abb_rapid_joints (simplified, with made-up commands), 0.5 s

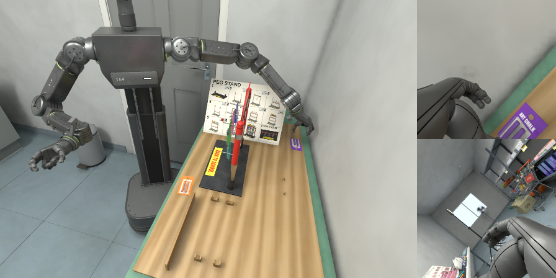R joints 2 43 -36 121 123 65 1, 513 -247 230, 95 31 7, 31 -95 0, 54, tips 12 6 105, 20 73 105, 5 72 105, -8 34 55, -18 32 50. L joints 25 89 -64 58 67 -34 56, 302 793 102, -16 9 -98, -43 -90 -1, 54, tips 12 -6 105, 20 -72 105, 5 -73 105, -8 -34 55, -18 -33 50. Torso joints 810. Base. Camera 1071 135 706, -78 17 -60, 19 98 4
T_ROB_R: MoveAbsJ [1.6,43.3,-35.6,120.9,122.8,64.8,0.6], v10, fine, tool0;
T_ROB_R: g_MoveTo 54.2;
T_ROB_R: Set_thumb [12.3,5.7,104.5];
T_ROB_R: Set_index [19.7,72.8,105.3];
T_ROB_R: Set_middle [5.5,72.2,105.3];
T_ROB_R: Set_ring [-8.1,34.1,55.3];
T_ROB_R: Set_little [-17.7,32.4,50.3];
T_ROB_L: MoveAbsJ [24.6,88.8,-63.7,57.5,66.8,-34.0,56.2], v10, fine, tool0;
T_ROB_L: g_MoveTo 54.2;
T_ROB_L: Set_thumb [12.5,-5.7,104.8];
T_ROB_L: Set_index [20.2,-72.1,105.2];
T_ROB_L: Set_middle [5.3,-72.9,105.0];
T_ROB_L: Set_ring [-8.4,-33.8,55.4];
T_ROB_L: Set_little [-18.2,-33.1,49.5];
Set_torso [810.3];
Set_base [0.0,0.0,0.0];

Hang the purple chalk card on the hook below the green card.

T_ROB_R: MoveAbsJ [1.5,43.3,-35.6,120.8,122.8,64.8,0.7], v10, fine, tool0;
T_ROB_R: g_MoveTo 54.0;
T_ROB_R: Set_thumb [12.3,5.6,104.5];
T_ROB_R: Set_index [19.7,73.0,105.3];
T_ROB_R: Set_middle [5.4,72.4,105.3];
T_ROB_R: Set_ring [-8.1,34.2,55.3];
T_ROB_R: Set_little [-17.5,32.4,50.4];
T_ROB_L: MoveAbsJ [24.0,80.9,-63.5,46.8,69.3,-31.1,53.4], v100, fine, tool0;
T_ROB_L: Set_thumb [12.5,-5.5,104.8];
T_ROB_L: Set_index [20.2,-71.5,105.3];
T_ROB_L: Set_middle [5.3,-73.0,105.0];
T_ROB_L: Set_ring [-8.5,-33.6,55.4];
T_ROB_L: Set_little [-17.6,-32.9,48.9];
Set_base [0.1,0.0,0.0];
